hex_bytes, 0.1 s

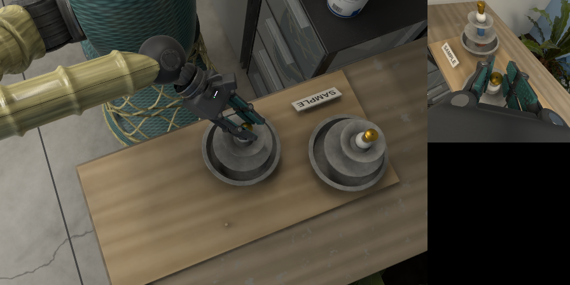R 68 770 244, 71 62 -34, -43 0 -90, 26. Camera 1800, 0 97 26, 100 0 0

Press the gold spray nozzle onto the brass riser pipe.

8008008008008008009AB
